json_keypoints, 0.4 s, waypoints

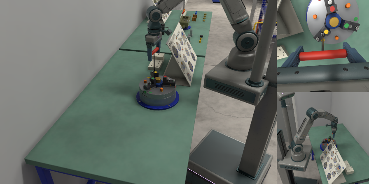R 415 353 1087, 0 0 -100, -21 98 0, 95. Base. Camera -357 1366 1679, 56 -62 -55, -76 -65 -4
{"arm": {"points": [415.1, 353.0, 1206.5, 427.5, 297.1, 1086.4, 403.1, 409.6, 1086.7]}, "base": [0.0, 0.0, 0.000]}

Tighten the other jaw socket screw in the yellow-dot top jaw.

{"arm": {"points": [414.2, 352.6, 1197.3, 430.8, 303.0, 1077.2, 397.9, 402.9, 1077.5]}, "base": [0.0, 0.1, 0.000]}
